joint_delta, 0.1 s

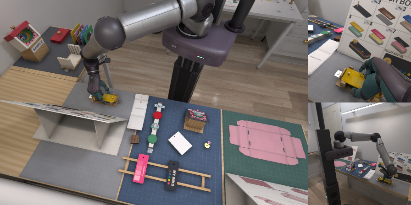R joints 31 94 -46 76 -78 -87 53, 369 -295 891, -10 37 -92, 94 34 4, 35, tips 15 13 125, 15 81 126, 6 44 74, -10 41 64, -22 39 58. Torso joints 926. Base. Camera 712 165 1644, -50 -24 -83, -49 87 4

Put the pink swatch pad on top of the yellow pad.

R499496499505498498500499t500500500i500501500m500500500r500500501l501500501 B500500500
